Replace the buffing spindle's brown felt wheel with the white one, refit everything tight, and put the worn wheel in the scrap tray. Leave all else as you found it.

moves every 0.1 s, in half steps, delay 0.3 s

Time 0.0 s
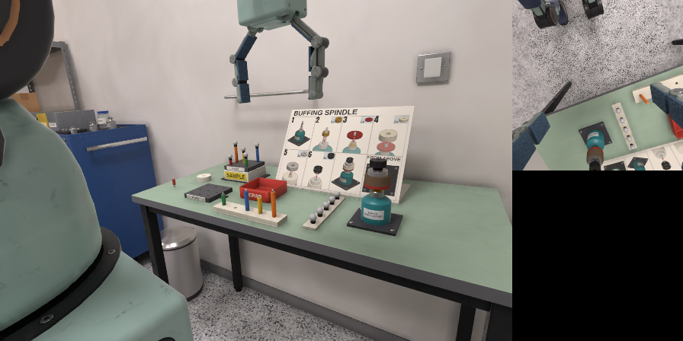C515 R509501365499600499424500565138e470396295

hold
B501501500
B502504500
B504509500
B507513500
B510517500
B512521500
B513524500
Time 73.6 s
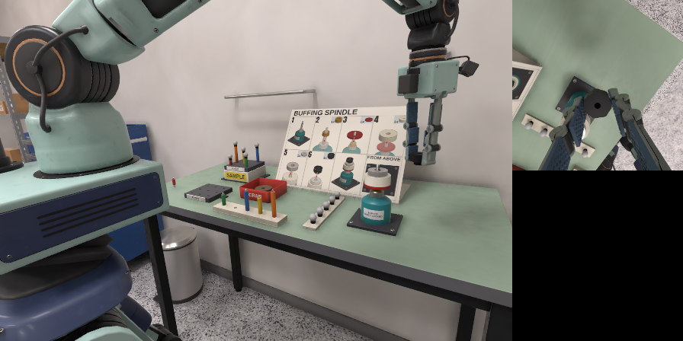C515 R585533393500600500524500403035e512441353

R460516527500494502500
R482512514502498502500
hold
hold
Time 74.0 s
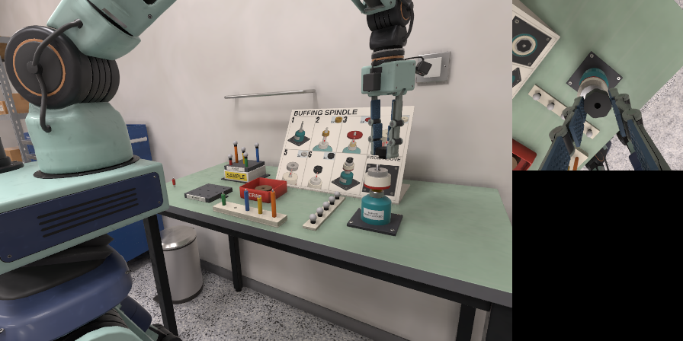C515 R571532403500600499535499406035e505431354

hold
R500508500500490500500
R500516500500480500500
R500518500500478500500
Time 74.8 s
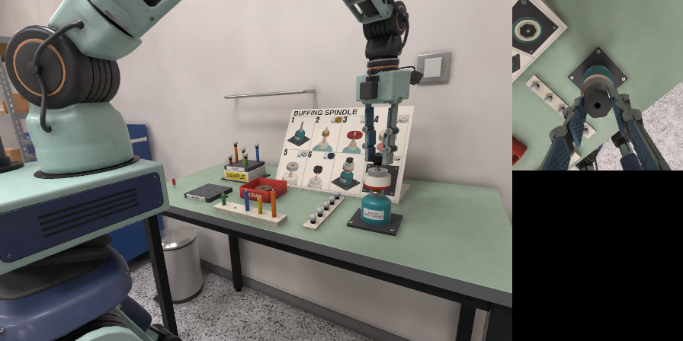C515 R570537404500600500550500413035e507432353

hold
hold
R500504500500546500500
R500504500500592500500
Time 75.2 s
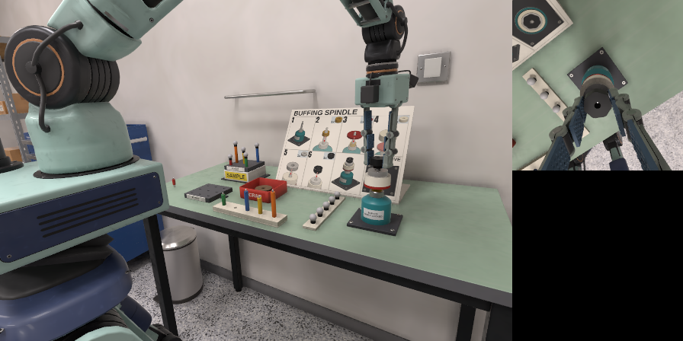C515 R570538404500600500556500417035e507433353

R500504500500608500500
R500504500500608500500
R500504500502610500500
R500504500502612500500
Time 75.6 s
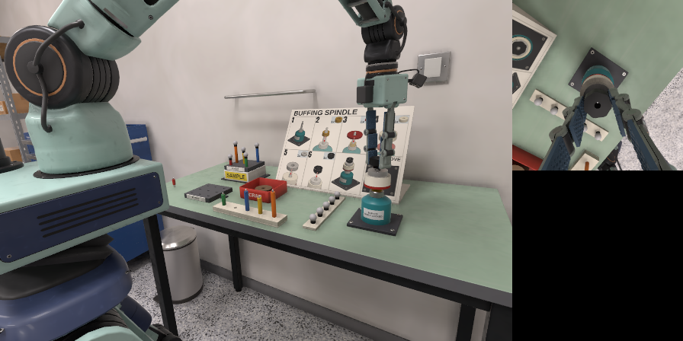C515 R570538404500600500516500401035e506431355

R502504500502612500500
R502504500502612500500
R500504500502610500500
R500504500502612500500
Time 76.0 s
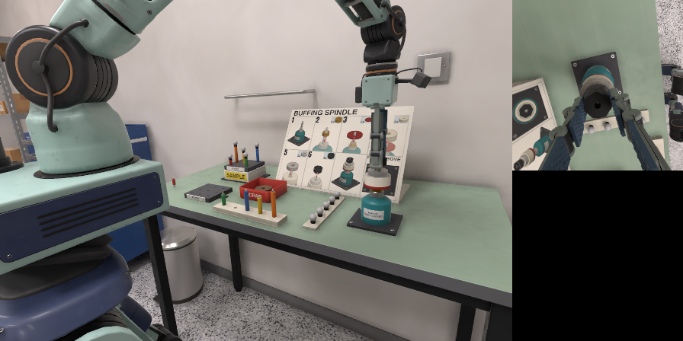C515 R570538404500600499438500421035e503428362

R500504500502608498500
R500504500500608498500
R500504500500610500500
R500504500500612500500
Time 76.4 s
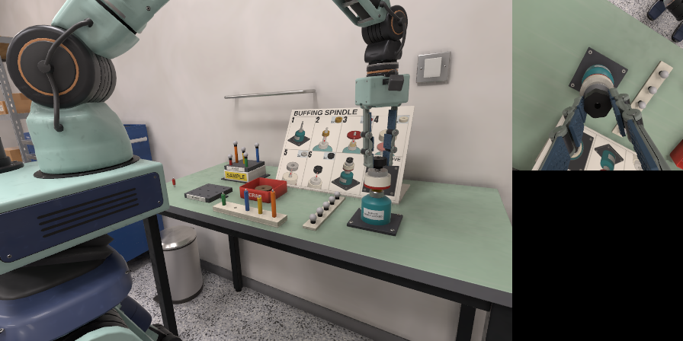C515 R570538404500600500400500503035e500426369

R500504500500612500500e490498525
R500504500500610500500
R500504502502610500500
R500504502502610500500
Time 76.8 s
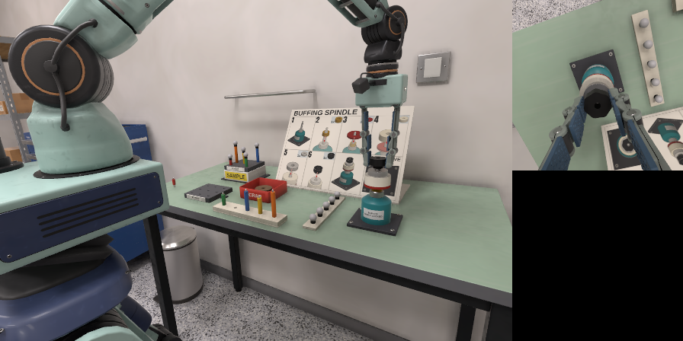C515 R570538404500600500427500568035e499426374

R500504502502608500500
R500504502502612500500
R500504502502610500500
R500502502502612498500
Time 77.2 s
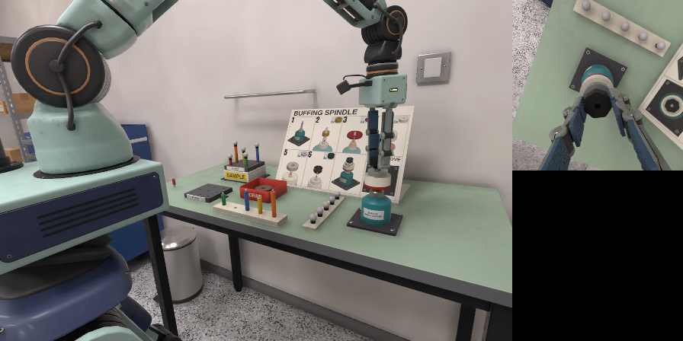C515 R570538404500600500500500600035e497426380

R500502502502608498500
R500502502502610498500
R500502502502610498500
R500502502502608498500
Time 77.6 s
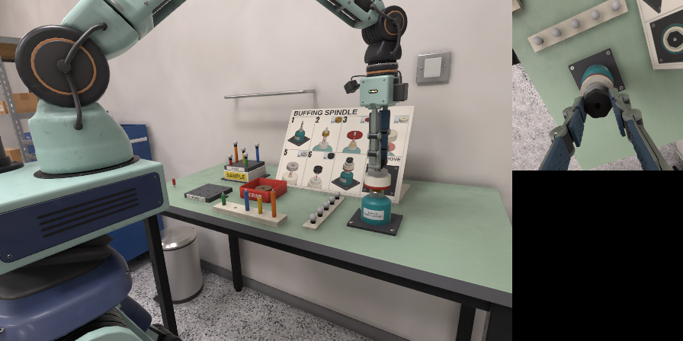C515 R570538404500600499574501568035e494427387

R500502502502610498500
R500502502500608498500
R500502502500610498500
R500502502500608498500
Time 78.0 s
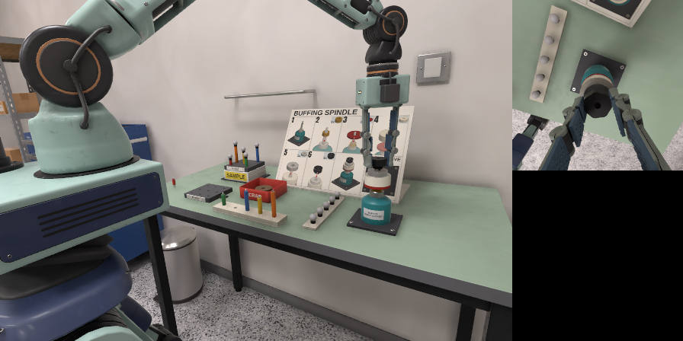C515 R570538404499600500600501491035e492429393

R500502502500610498500
R500502502500604500500
R502502502500578500500
R500502502500546500514
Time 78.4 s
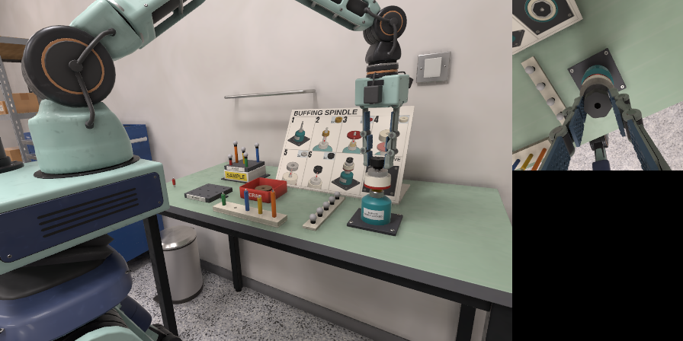C515 R570538404500600500553500415035e490432401

R500502502500520500510
hold
hold
R500500500
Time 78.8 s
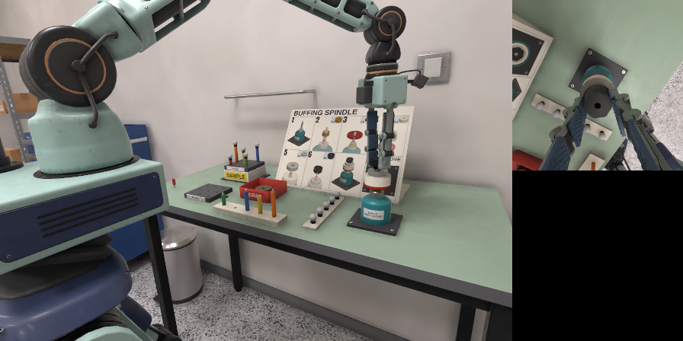C515 R570538404500600500516500401038e489434403

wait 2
R500500500500456500500
R500500500500410500500
R502498498500396500500
R502500500500396500500
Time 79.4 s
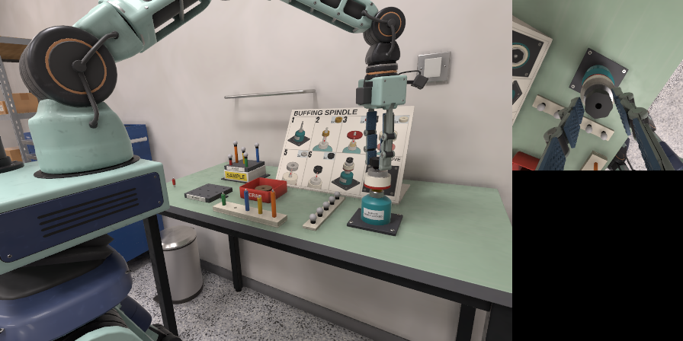C515 R570538404500600500515500401046e489434404

R500500500500394500500
R500498500498392498500
R500500500498392500500
R500500500500396500500
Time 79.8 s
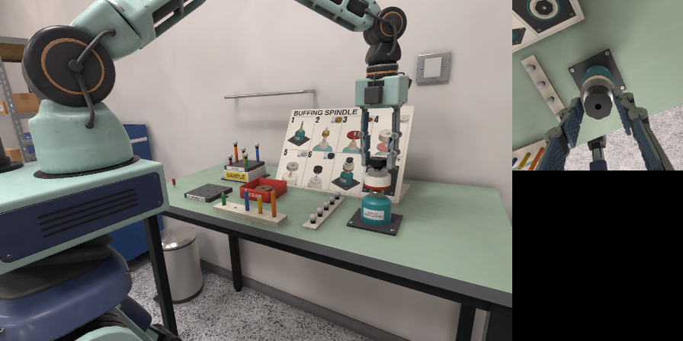C515 R570539404499600500578500437046e491431398

R500500498500392500500
R500500498500392500500
R500500500500394500500
R502500500498394500500
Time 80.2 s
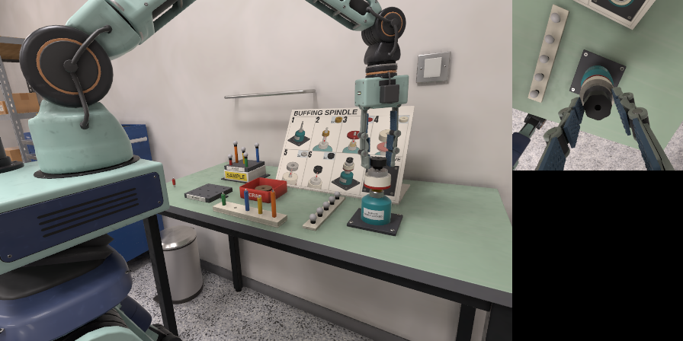C515 R570539404500600500597500524046e493428391

R500500500498396500500
R500500500500392502500
R500500498500394502500
R500500500500394500500
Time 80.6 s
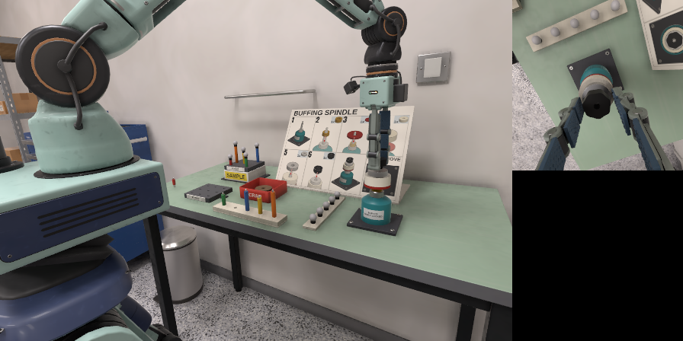C515 R570538404501600500549500587046e495426384

R500498500500394500500
R500498500498394500500
R500500500498392500500
R500502500500394500500
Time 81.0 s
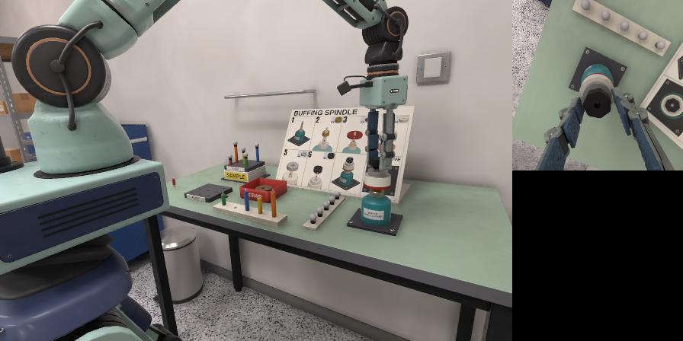C515 R570539404500600500479500598046e497426380

R500500498500394500500e513504464
R500500500500394500500
R500500500500394500500
R500500500498394500500
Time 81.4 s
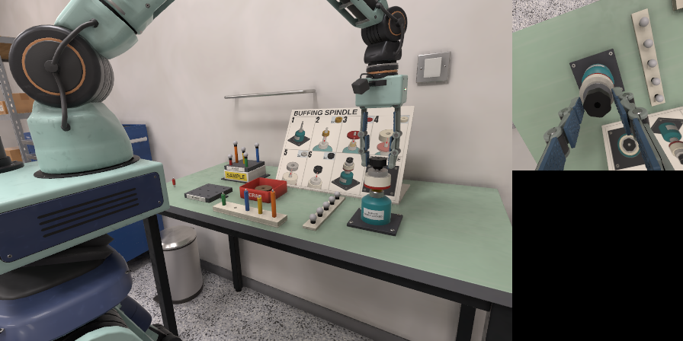C515 R570538404500600500415500552046e499426374

R500500500498396500500
R500502500500396500500
R500502500500392500500
R500500498500394500500
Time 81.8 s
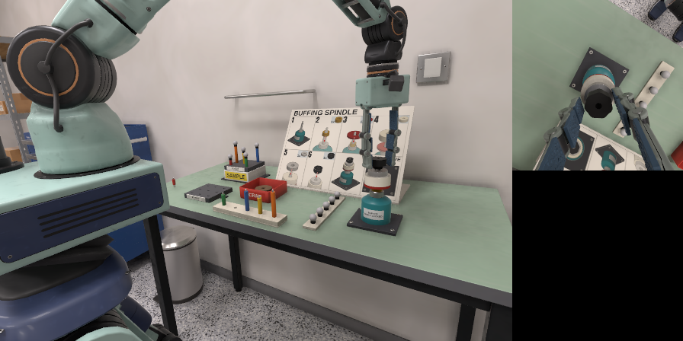C515 R570538404500600500404500472046e502427367

R500500500500392500500
R500500500500394500500
R500500500498394500500
R500500500498398500500
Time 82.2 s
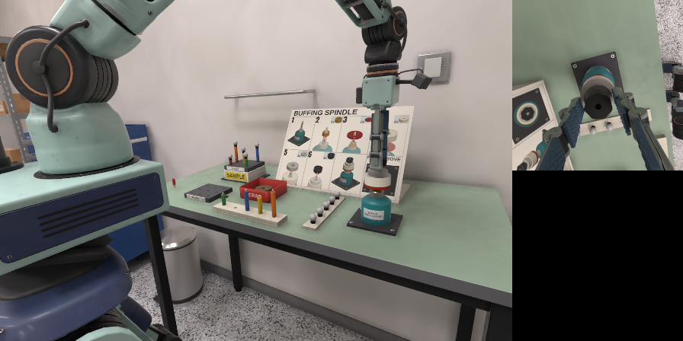C515 R570538404500600500453500412046e504429361

R500500500500426500500
R500500498500456500500
R498502500500482500500
R500502500500494500500
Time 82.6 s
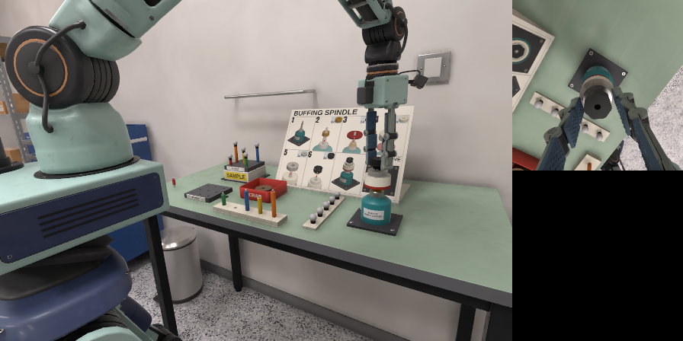C515 R570538404500600500538500408046e507432355

R500500500
R500500500500500500460
R500500500500500500460
R500500500500500500460
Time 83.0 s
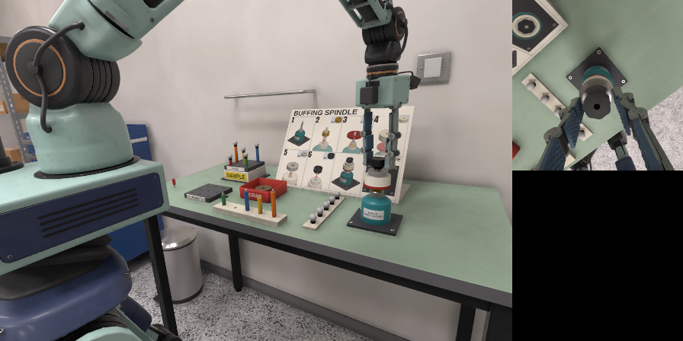C515 R570538404500600500550500414046e507433354

R500500500500500500461
hold
hold
hold
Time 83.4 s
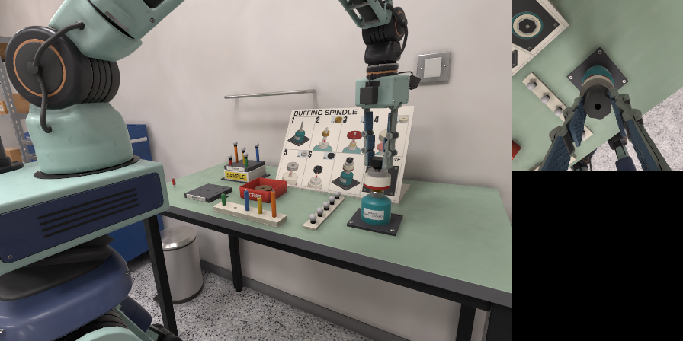C515 R570538404500600500551500414035e507433354

hold
R500500498500546500500
R500500498500592500500
R500500498502608500500
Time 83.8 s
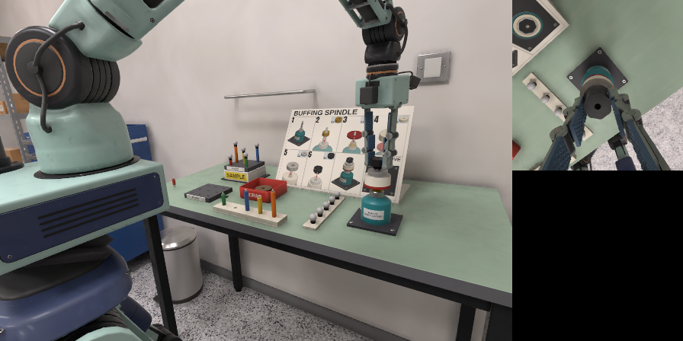C515 R570538404500600500551500414035e507433354

R500500498502606500500
R502500500502608500500e491490519
R502498500502610500500
R502498500502606500500
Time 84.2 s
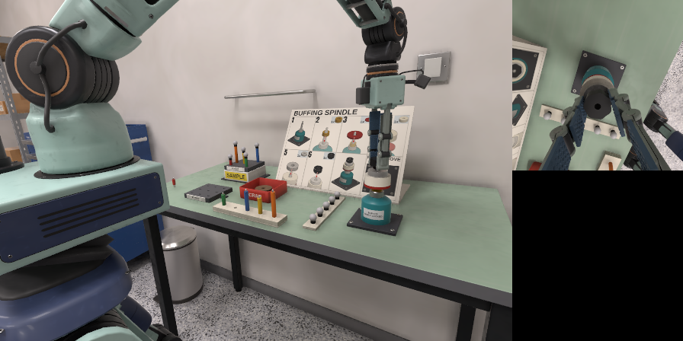C515 R570538404500600500489500401035e505431358

R502498500502606498500
R502498500502606498500
R502498500502606498500
R502498500502606498500
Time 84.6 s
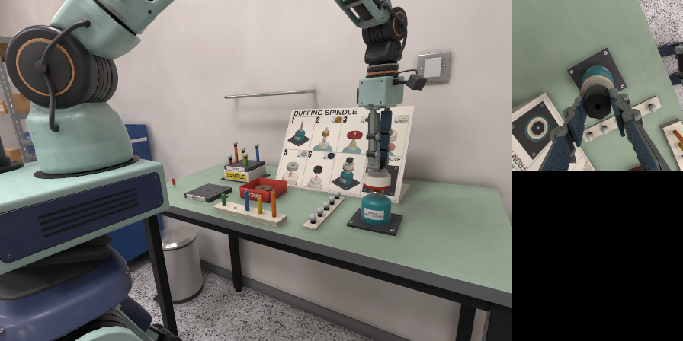C515 R570539404499600499414499449035e503428365

R502498500500606498500
R502498500500606498500
R502498500500608498500
R502498500500608498500
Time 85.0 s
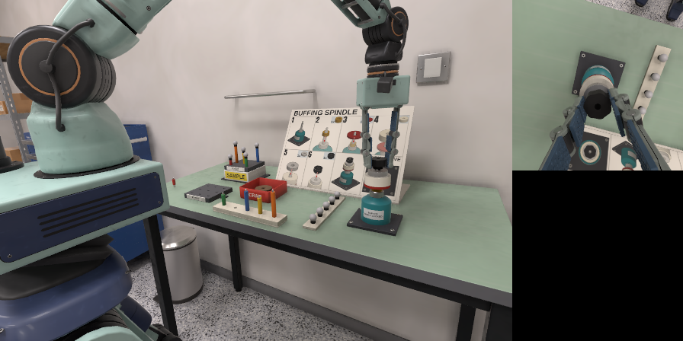C515 R570539404499600500402499517035e501427369

R502498500500606498500
R502498500500608498500
R502498500500608498500
R504498501500606498500
